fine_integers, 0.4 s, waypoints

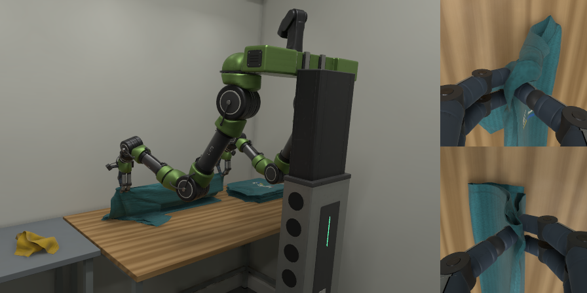R 669 -266 970, 13 1 -99, -98 -12 -13, 0, tips 0 -4 145, 12 12 146, -12 12 146. L 667 343 971, 13 -2 -99, 98 -12 13, 0, tips 0 7 145, 12 -10 147, -12 -10 146. Base. Camera -807 1124 1449, 72 -67 -16, -67 -74 5
66871,-26583,97034,-22727,20184,-1377,0,0,-370,14538,1152,1191,14637,-1151,1198,14627,66731,34271,97060,22751,20104,1298,13,0,706,14512,1151,-1024,14680,-1152,-1009,14601,0,0,0

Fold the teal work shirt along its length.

64440,-26612,95362,-22877,20306,-1219,0,0,2737,12390,1151,-1276,13376,-1151,-1255,13383,64245,34326,95412,22895,20225,1138,0,0,-2426,12454,1152,1614,13288,-1152,1349,13377,-2,-1,0
